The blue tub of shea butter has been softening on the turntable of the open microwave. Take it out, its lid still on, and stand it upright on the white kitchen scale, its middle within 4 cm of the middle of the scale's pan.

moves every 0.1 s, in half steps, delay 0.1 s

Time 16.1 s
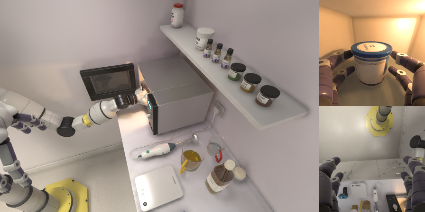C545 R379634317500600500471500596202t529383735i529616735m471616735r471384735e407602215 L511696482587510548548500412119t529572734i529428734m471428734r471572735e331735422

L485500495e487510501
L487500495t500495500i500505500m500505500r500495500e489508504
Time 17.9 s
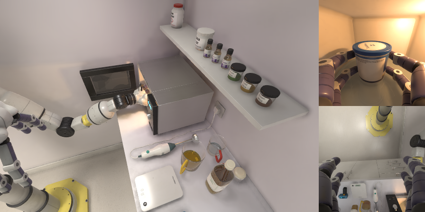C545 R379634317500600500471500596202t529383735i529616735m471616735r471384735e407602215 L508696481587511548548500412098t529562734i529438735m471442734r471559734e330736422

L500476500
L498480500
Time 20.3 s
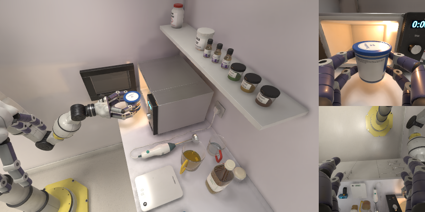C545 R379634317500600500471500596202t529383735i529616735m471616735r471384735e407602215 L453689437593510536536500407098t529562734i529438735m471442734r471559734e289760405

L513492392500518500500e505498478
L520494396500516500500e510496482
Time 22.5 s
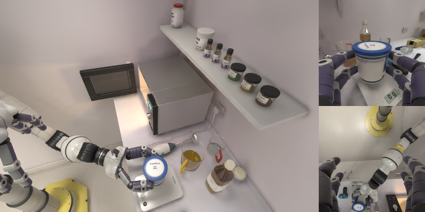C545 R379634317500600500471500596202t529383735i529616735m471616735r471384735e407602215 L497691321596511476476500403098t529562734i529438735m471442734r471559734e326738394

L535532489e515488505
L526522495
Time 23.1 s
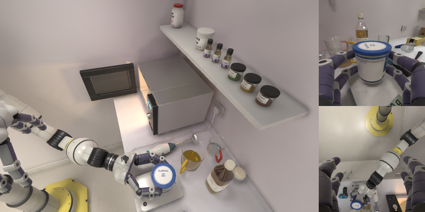C545 R379634317500600500471500596202t529383735i529616735m471616735r471384735e407602215 L505698318596511474473500404098t529562734i529438735m471442734r471559734e330735393

L496506499
L492516498
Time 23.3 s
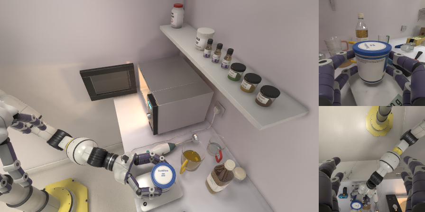C545 R379634317500600500471500596202t529383735i529616735m471616735r471384735e407602215 L505698318596511473473500404098t529562734i529438735m471442734r471559734e330735393

L492524500
L494522501
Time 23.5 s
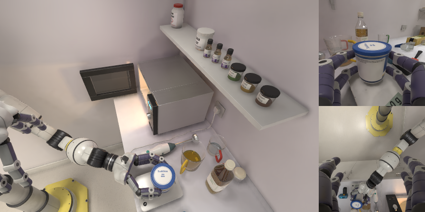C545 R379634317500600500471500596202t529383735i529616735m471616735r471384735e407602215 L504700318596511473473500404098t529562734i529438735m471442734r471559734e329736393

L496516499
L498510500
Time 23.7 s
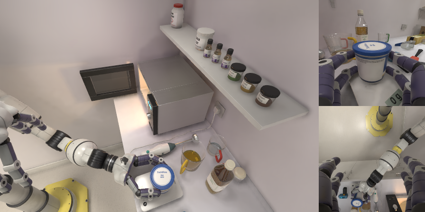C545 R379634317500600500471500596202t529383735i529616735m471616735r471384735e407602215 L504703318596511473473500404098t529562734i529438735m471442734r471559734e327738393

hold
L500500500
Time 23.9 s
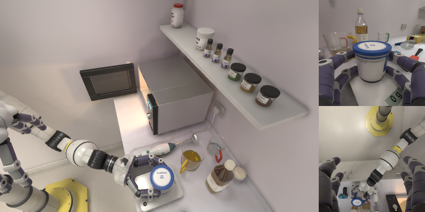C545 R379634317500600500471500596202t529383735i529616735m471616735r471384735e407602215 L503704318596511473473500404098t529562734i529438735m471442734r471559734e326738393

hold
hold
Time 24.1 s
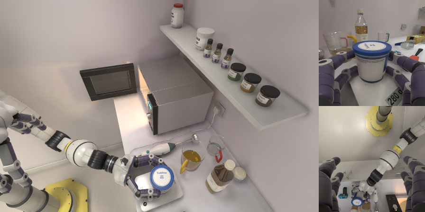C545 R379634317500600500471500596202t529383735i529616735m471616735r471384735e407602215 L503704318596511473473500404098t529562734i529438735m471442734r471559734e326738393

L500502500t500484498i500524497m500524496r500476496
Lt500501500i500501500m500501500r500499500
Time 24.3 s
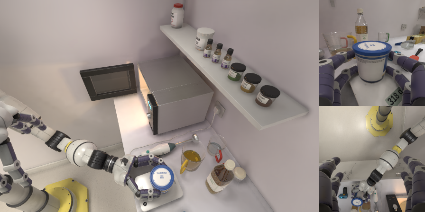C545 R379634317500600500471500596202t529383735i529616735m471616735r471384735e407602215 L503704318596511473473500404098t529562734i529438735m471442734r471559734e326738392

Lt500502500i500498500m500498500r500502500
Lt500504500i500496500m500496500r500504500
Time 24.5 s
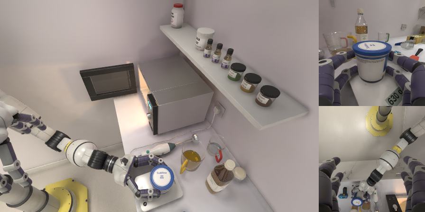C545 R379634317500600500471500596202t529383735i529616735m471616735r471384735e407602215 L503704318596511473473500404100t529563735i529437735m471441735r471560735e326738392

Lt500509500i500491500m500488500r500512500
L500502500t500515500i500484500m500480500r500519500
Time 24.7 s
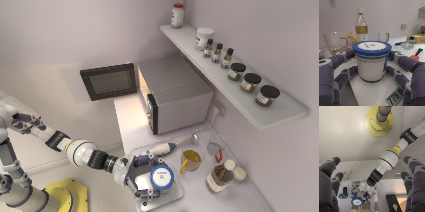C545 R379634317500600500471500596202t529383735i529616735m471616735r471384735e407602215 L503705318596511473473500404106t529566735i529434735m471438734r471563735e326738392

Lt500510500i500490500m500486500r500513500
Lt500503500m500494500r500505500
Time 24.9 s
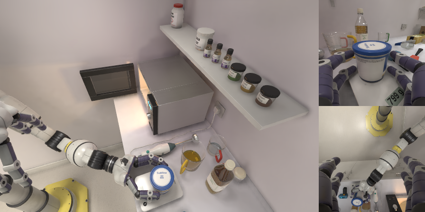C545 R379634317500600500471500596202t529383735i529616735m471616735r471384735e407602215 L503705318596511473473500404121t529574735i529427735m471429735r471572735e326738392

Li500501500
Lm500501500
L494498501
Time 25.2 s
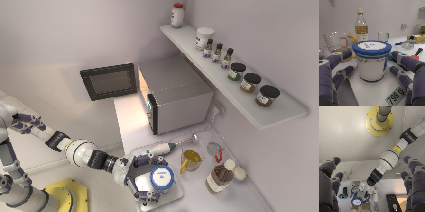C545 R379634317500600500471500596202t529383735i529616735m471616735r471384735e407602215 L503705318596511473473500404128t529577735i529423735m471423735r471577735e326738392

L483492505
L463482509e484514519
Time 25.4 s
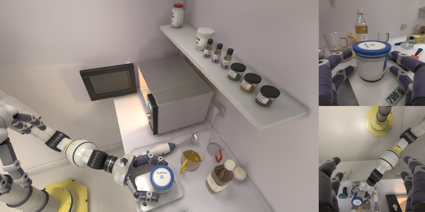C545 R379634317500600500471500596202t529383735i529616735m471616735r471384735e407602215 L502704318596511473473500404128t529577735i529423735m471423735r471577735e326738392

L447472511
L432458514
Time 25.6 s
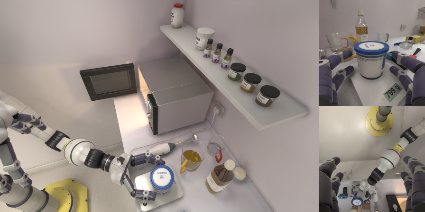C545 R379634317500600500471500596202t529383735i529616735m471616735r471384735e407602215 L498702319596511474473501404128t529577735i529423735m471423735r471577735e324740394

L421448514e471526520
L423444516e475522521
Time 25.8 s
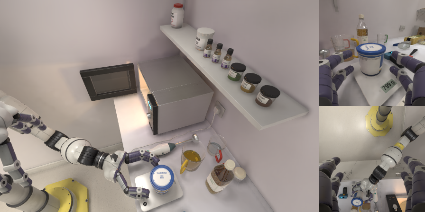C545 R379634317500600500471500596202t529383735i529616735m471616735r471384735e407602215 L490697320596511473473501404128t529577735i529423735m471423735r471577735e321743396

L429450516e478516516
L445456511
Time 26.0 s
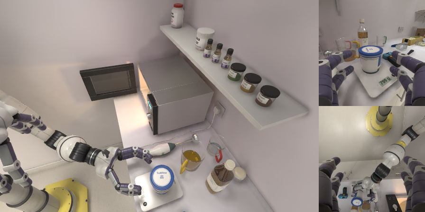C545 R379634317500600500471500596202t529383735i529616735m471616735r471384735e407602215 L481692322596511473473500404128t529577735i529423735m471423735r471577735e318745398

L464470507
L481484504
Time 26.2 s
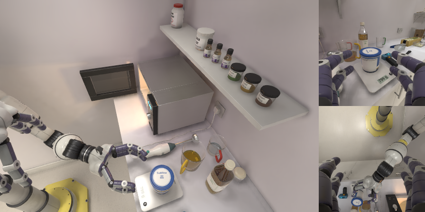C545 R379634317500600500471500596202t529383735i529616735m471616735r471384735e407602215 L476687323596511473473501404128t529577735i529423735m471423735r471577735e316747399

L493494503
L498498500
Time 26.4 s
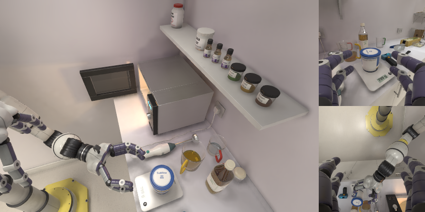C545 R379634317500600500471500596202t529383735i529616735m471616735r471384735e407602215 L474686324596511473473501404128t529577735i529423735m471423735r471577735e315747399

hold
hold
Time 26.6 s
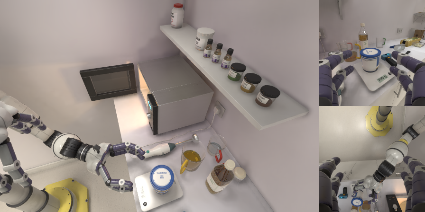C545 R379634317500600500471500596202t529383735i529616735m471616735r471384735e407602215 L474686324596511473473500404128t529577735i529423735m471423735r471577735e315747399

hold
hold
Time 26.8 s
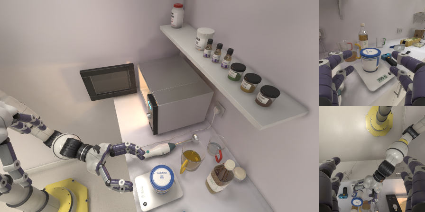C545 R379634317500600500471500596202t529383735i529616735m471616735r471384735e407602215 L474686324596511473473500404128t529577735i529423735m471423735r471577735e315747399

hold
hold
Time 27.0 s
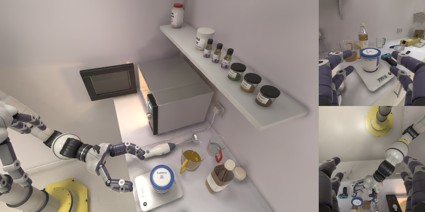C545 R379634317500600500471500596202t529383735i529616735m471616735r471384735e407602215 L474686324596511473473500404128t529577735i529423735m471423735r471577735e315747399

hold
hold
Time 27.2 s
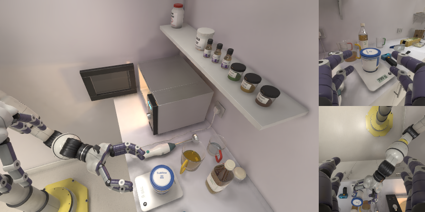C545 R379634317500600500471500596202t529383735i529616735m471616735r471384735e407602215 L474686324596511473473500404128t529577735i529423735m471423735r471577735e315747399

done
